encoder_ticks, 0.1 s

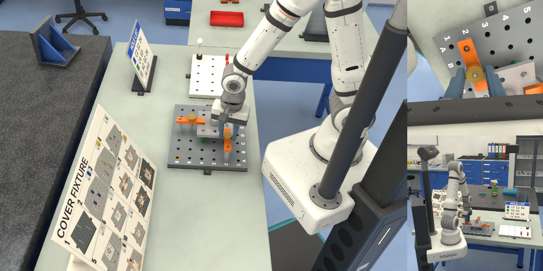R joints -55 16 138 0 26 96, 252 280 947, 0 0 -100, 66 76 0, 33. Torso joints 543. Base. Camera -497 773 1816, 63 -34 -70, -44 -90 4
1417,2229,3624,2050,2340,3143,33,543,0,0,2048

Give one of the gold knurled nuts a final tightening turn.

1417,2229,3623,2050,2341,3148,39,543,0,0,2048
